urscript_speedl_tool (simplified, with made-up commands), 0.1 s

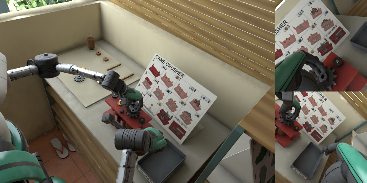R 78 583 339, -1 100 0, 65 0 76, 96, tips 15 -12 123, 23 106 124, 6 106 125, -10 40 66, -21 39 60. L 41 688 605, 0 100 0, -91 -1 -41, 18, tips 16 -31 123, 24 -64 125, 6 -64 124, -10 -41 57, -22 -41 51. Base. Camera 846, 6 68 73, 100 -9 0

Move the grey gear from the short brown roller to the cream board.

right: speedl(in_tool([0.000, 0.000, 0.000, 0.00, 0.00, 0.00]), a=5)
right: rq_move(0)
right: set_thumb([0.000, 0.000, 0.000])
right: set_index([0.000, 0.000, 0.000])
right: set_middle([0.000, 0.000, 0.000])
right: set_ring([0.000, 0.000, 0.000])
right: set_little([0.000, 0.000, 0.000])
left: speedl(in_tool([-0.003, 0.000, -0.081, 0.00, 0.00, 0.00]), a=5)
left: rq_move(246)
left: set_thumb([0.000, 0.000, 0.000])
left: set_index([0.000, 0.000, 0.000])
left: set_middle([0.000, 0.000, 0.000])
left: set_ring([-0.003, -0.012, -0.007])
left: set_little([0.000, 0.000, 0.000])
set_base([0.000, 0.000, 0.00])
